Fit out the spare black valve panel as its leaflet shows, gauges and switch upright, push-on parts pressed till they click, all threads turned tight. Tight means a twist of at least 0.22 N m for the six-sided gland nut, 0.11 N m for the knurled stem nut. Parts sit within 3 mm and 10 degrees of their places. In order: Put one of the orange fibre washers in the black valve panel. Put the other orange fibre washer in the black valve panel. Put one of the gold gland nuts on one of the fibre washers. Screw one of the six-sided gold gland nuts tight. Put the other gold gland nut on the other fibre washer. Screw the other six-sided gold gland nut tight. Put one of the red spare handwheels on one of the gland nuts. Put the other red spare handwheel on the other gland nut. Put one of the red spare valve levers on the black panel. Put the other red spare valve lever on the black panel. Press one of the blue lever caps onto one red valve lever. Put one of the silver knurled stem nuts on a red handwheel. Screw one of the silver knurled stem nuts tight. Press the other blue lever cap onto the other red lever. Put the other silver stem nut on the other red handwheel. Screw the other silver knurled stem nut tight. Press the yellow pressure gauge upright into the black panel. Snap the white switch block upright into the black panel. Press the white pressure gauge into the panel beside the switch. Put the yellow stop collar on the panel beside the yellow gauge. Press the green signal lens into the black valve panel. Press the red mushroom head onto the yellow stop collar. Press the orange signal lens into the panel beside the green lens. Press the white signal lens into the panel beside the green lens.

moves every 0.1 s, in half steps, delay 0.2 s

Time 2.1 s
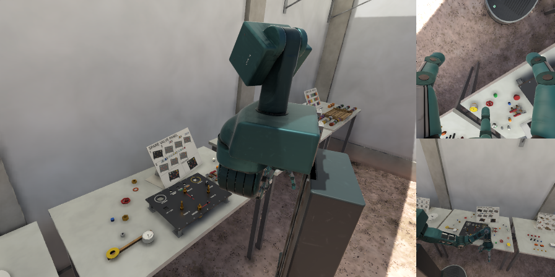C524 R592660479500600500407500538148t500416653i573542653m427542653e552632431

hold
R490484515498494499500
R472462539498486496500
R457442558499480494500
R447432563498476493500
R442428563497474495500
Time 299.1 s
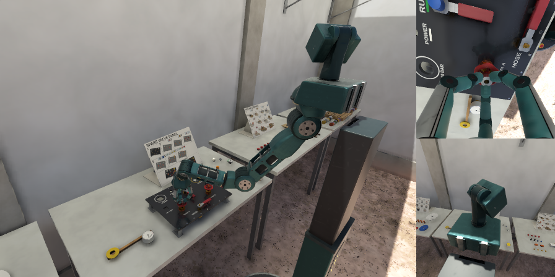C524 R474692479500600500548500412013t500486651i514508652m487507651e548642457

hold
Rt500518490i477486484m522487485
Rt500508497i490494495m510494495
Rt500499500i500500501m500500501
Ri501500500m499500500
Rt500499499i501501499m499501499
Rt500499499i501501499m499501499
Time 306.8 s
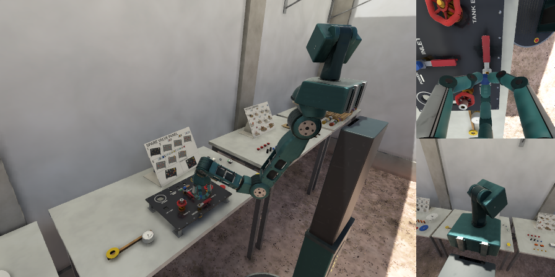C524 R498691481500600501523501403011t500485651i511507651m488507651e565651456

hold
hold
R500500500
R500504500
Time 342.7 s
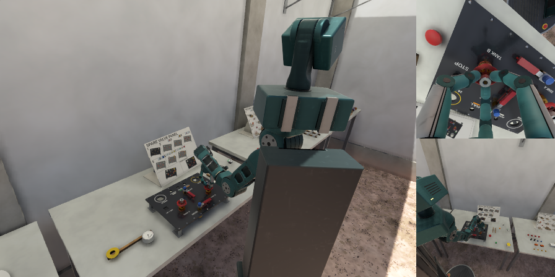C524 R510692514501600499450499413023t500479653i516509652m482510653e538646444

R502500501502404501500t500505500i497498501m504497500
R502500501502450501500m505497500
R500500500500504503500t500505500i496498500m505497500
R498502499499560502500t500505500i495497500m501499500
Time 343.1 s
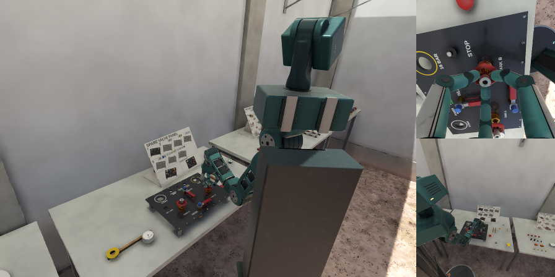C524 R510692514501600500516500401024t500480653i517510652m482510653e544649441

R498502499500596500500t500500499i495497500
R500502500500610500500t500503498i498499499m504498498
R500502500500610500500t500507496i493496495m510494495
R499500502498612499500t500512495i488493492m514492492
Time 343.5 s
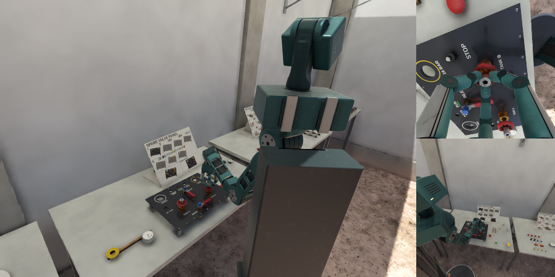C524 R509692514500600500475500403017t500483653i513508654m484509653e539647443

R500500500498612499500t500513495i486492492m516491492
R500498500498610499500m515491492
R502498501500594497500t500507497i492495496m509495496
R502498501500556497500t500501499i499499499m501499499
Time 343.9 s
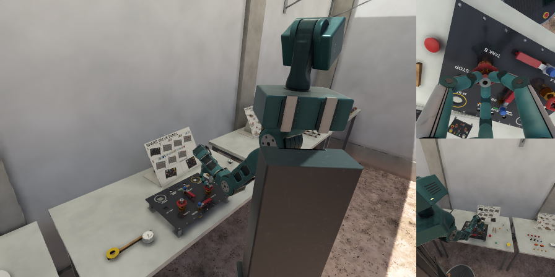C524 R509692514499600500412499453015t500484653i513507652m486508653e531639453

R502498501500504500500t500499500i501500500m499500500
R502500501499444502500t500498500i501501500m499501500
R501500498499402502500t500498500i501501500m498501500
R501500498500388500500t500497499i501501499m497501499
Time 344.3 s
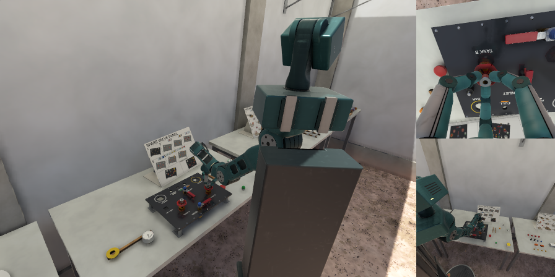C524 R509692514500600500403500477018t500483653i515509653m485509653e530638455

R500500500502386501500i502501499
R500500500502386501500t500498500i503502500m498501500
R501500498502386501500
R503500500502386501500
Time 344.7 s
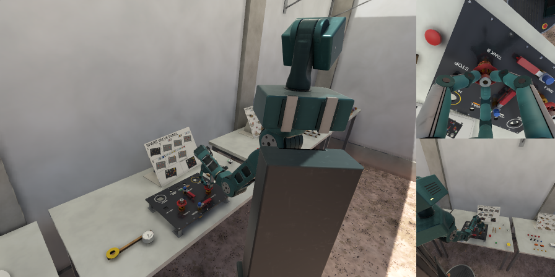C524 R509692514500600499451499413023t500480652i516509652m482510652e538646444

R502500501502404501500t500504500i496498500m504498500
R502500501502450501500t500505500
Rt500505500i495497500m505497500
R500500500500502500500t500505500i495497500m501500500
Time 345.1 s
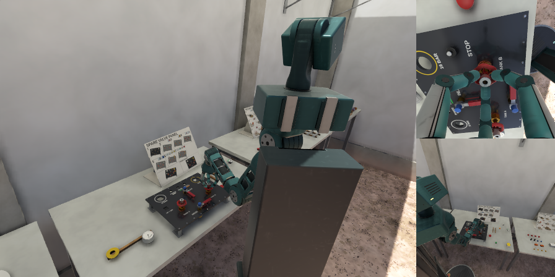C524 R509692514500600500517500401024t500480652i518510653m482510653e544649441

Rt500501499i499499499m502499499
Rt500504498i495497497m507496497
Rt500508496i490494494m512493494
hold
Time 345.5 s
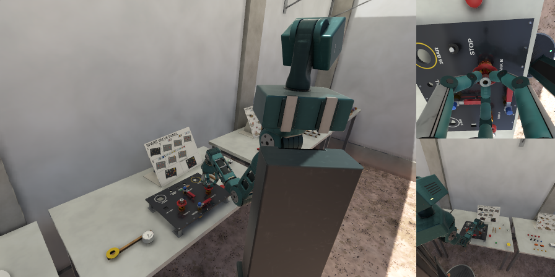C524 R509692514500600500522500402018t500483653i514508653m484509653e544650441

R500500500500502500500m510494495
R500500500500536500500
R500500500500580500500
R500500500500604500500t500508496m511494494
